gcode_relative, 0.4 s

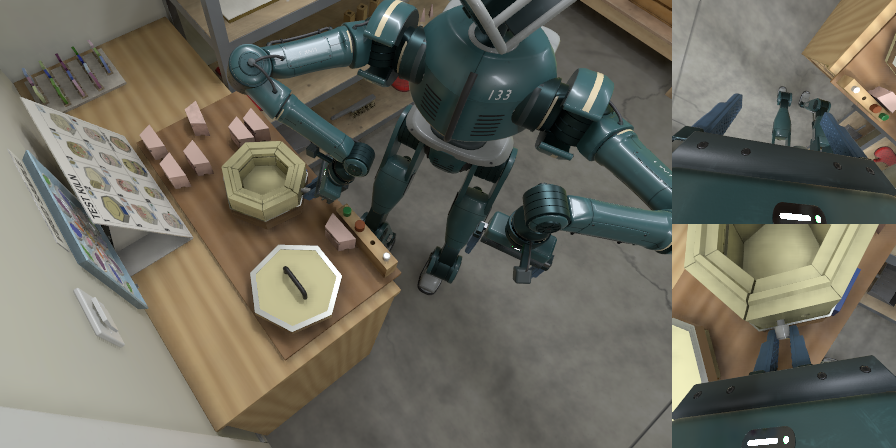R 328 -265 885, 19 -54 -82, -94 -33 0, 17. L 380 201 1075, 0 0 -100, 0 -100 0, 110. Base. Camera 831 69 1872, -41 -21 -89, -48 88 2

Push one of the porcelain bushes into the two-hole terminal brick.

T1 G91 G1 X1.7 Y-6.7 Z-0.2 A0.0 B0.0 C0.0 S8.4
